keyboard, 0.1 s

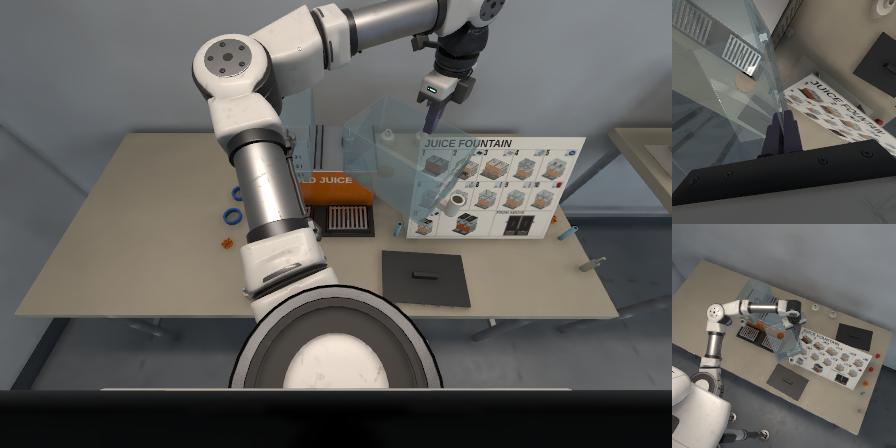R 203 375 482, 0 100 0, 68 0 74, 3. Base. Head 0 58. Camera 725, 0 85 53, 100 0 0

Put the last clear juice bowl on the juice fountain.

> a12 r6 w14 e6 x3
